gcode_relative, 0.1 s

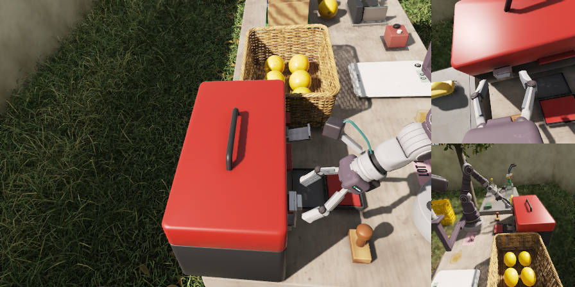R 303 63 154, 71 0 -71, 0 -100 0, 62. Camera 356 408 636, 18 -69 -70, -98 -13 -13

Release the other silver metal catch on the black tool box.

G91 G1 X1.8 Y0.1 Z-2.0
